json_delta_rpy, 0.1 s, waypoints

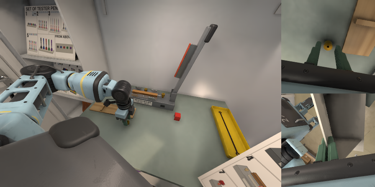R 353 -311 281, -41 28 -87, 72 -49 -50, 3. L 383 300 32, 1 -1 -100, 94 34 0, 33. Base. Head 37 39. Camera 175 51 481, 62 46 -63, 60 -80 0

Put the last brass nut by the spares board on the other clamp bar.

{"right": {"position": {"x": -0.8, "y": -0.4, "z": 0.6}, "rotation": {"roll": 0.1, "pitch": 0.1, "yaw": 0.4}, "grip": 0.00}, "left": {"position": {"x": 0.0, "y": 0.0, "z": -10.0}, "rotation": {"roll": 0.0, "pitch": -0.1, "yaw": 0.0}}, "base": {"forward": 0.1, "left": -0.3, "turn_left": 0.0}, "head": {"pan": -1.0, "tilt": -0.5}}
